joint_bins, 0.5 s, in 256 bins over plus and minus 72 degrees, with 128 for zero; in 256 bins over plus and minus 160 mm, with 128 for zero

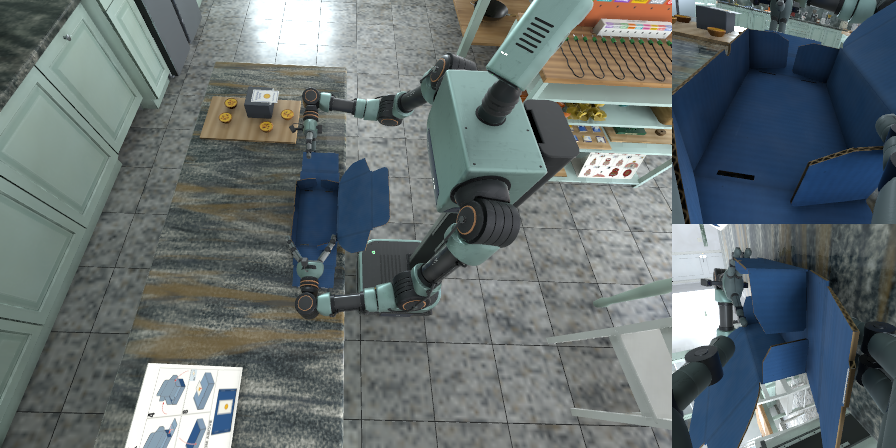R joints 18 26 74 92 -98 90, 498 -214 979, -1 92 -39, 1 -39 -92, 71, tips 0 -44 145, 12 44 146, -12 44 146. L joints 12 14 67 99 -94 -2, 471 115 946, 0 -100 -7, -99 -1 14, 126, tips 0 76 145, 12 -84 143, -12 -85 141. Torso joints 793. Base. Camera 411 538 1910, -2 -45 -89, -100 -2 3

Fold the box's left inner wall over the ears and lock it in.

127 120 127 151 131 130 142 128 128 128 128 128 129 128 128 129 128 127 128 127 128 128 255 128 128 128 128 128 128 128 128 128 128 128 128 128
